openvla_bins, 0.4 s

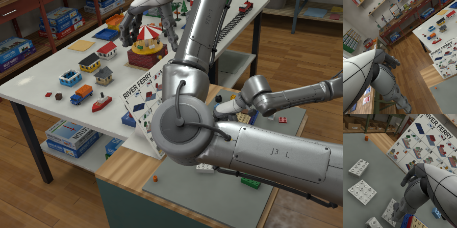R 202 69 1333, 6 79 61, -95 -13 27, 31, tips 14 18 123, 16 83 124, 6 47 80, -11 44 72. L -42 -173 828, 6 80 60, 90 21 -37, 104, tips 9 10 133, 25 -112 135, 6 -113 135, -11 -113 131. Base. Camera 957, -6 -80 -60

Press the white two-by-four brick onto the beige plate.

85 174 78 128 113 115 77 128 128 128 128 128 128 128 128 128 128 128 128 128 128 128 128 128 128 255 128 128 128 128 128 128 128 128 128 128 128 128 128 128 128
